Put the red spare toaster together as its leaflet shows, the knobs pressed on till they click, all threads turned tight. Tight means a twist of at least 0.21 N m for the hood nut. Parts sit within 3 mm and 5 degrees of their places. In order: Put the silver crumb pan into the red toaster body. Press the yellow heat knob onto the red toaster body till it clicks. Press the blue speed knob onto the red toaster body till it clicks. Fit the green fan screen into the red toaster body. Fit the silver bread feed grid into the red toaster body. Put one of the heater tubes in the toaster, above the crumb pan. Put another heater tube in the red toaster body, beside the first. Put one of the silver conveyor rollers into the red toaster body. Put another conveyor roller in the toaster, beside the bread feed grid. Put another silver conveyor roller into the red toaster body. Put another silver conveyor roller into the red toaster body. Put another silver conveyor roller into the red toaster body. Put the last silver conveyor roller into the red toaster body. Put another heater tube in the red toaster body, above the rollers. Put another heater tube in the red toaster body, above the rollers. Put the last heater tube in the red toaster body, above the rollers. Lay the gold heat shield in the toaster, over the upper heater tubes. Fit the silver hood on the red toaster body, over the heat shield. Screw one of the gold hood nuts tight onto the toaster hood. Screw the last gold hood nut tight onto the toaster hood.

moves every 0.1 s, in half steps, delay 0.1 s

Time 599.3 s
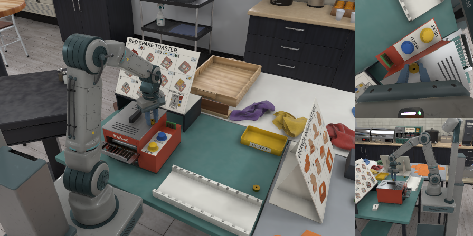C536 R475690499500600500416500446025e440584433

R499500503499556498500
R499500503500554500500
R500500500500492500500
hold
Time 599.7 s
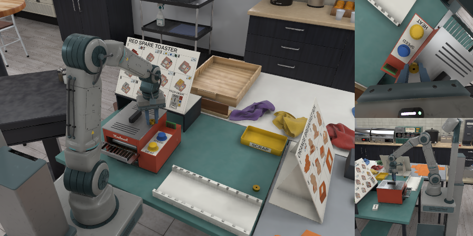C536 R475690499500600500402500479025e439584433

hold
hold
hold
R500500500500508500500
R500500500500520500500
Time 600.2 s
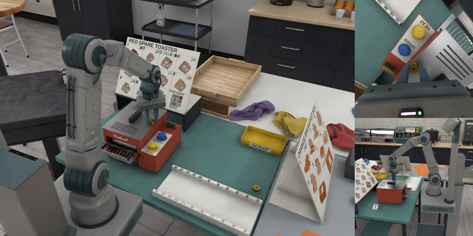C536 R475690499501600500406500465025e440584433

R500500500500528500500
R500500500500530500500
R500500500500530500500
R500500500500528500500
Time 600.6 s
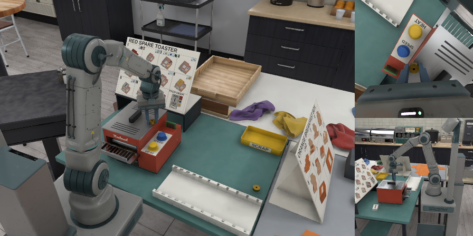C536 R475690499500600500402500482025e439584433

R500500500500520500500
hold
hold
R500500500500502500519
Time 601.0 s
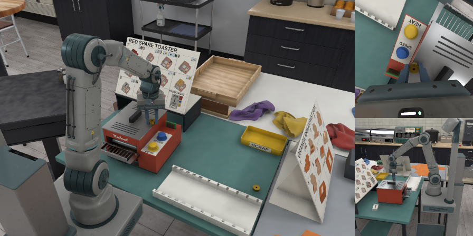C536 R475690499500600500400500492025e439584433

hold
hold
hold
R500498500
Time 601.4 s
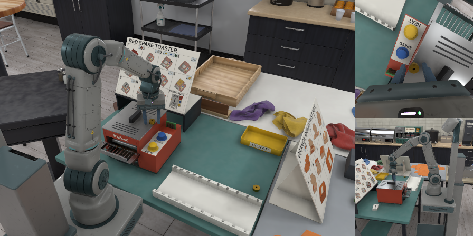C536 R475690499500600500400500493044e439584433

R500486500
R502470499
R508448498500494500500
R518436492500484500500
